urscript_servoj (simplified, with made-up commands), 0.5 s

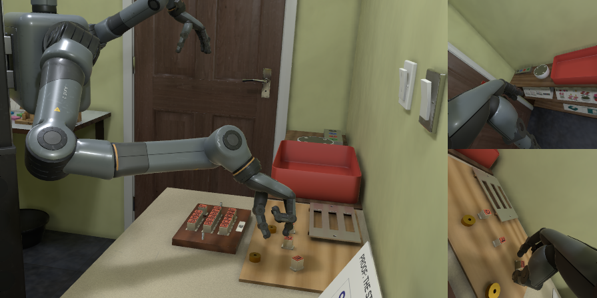R joints -31 43 19 112 18 -56 24, 373 -620 77, -6 -28 -96, 90 -44 7, 15, tips 17 24 124, 25 69 125, 6 43 75, -13 40 66. L joints 66 60 -37 116 62 -98 60, 588 148 414, 0 0 -100, -100 0 0, 96, tips 17 13 122, 29 -106 123, 6 -107 125, -18 -107 121. Torso joints 670. Camera -250 -1318 506, 54 80 -26, 83 -55 5
right: servoj([-0.5373, 0.7563, 0.3302, 1.9558, 0.3118, -0.9858, 0.4247])
right: rq_move(214)
right: set_thumb([0.017, 0.024, 0.124])
right: set_index([0.025, 0.069, 0.125])
right: set_middle([0.006, 0.043, 0.075])
right: set_ring([-0.013, 0.040, 0.066])
left: servoj([1.1588, 1.0391, -0.6415, 2.0295, 1.0868, -1.7074, 1.0413])
left: rq_move(0)
left: set_thumb([0.017, 0.013, 0.122])
left: set_index([0.029, -0.106, 0.123])
left: set_middle([0.006, -0.107, 0.125])
left: set_ring([-0.018, -0.107, 0.121])
set_torso([0.670])

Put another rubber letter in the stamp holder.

right: servoj([-0.5543, 0.9588, 0.3801, 1.7299, 0.8055, -0.7398, 0.0430])
right: set_index([0.025, 0.068, 0.125])
left: servoj([1.1583, 1.0398, -0.6414, 2.0306, 1.0867, -1.7077, 1.0415])
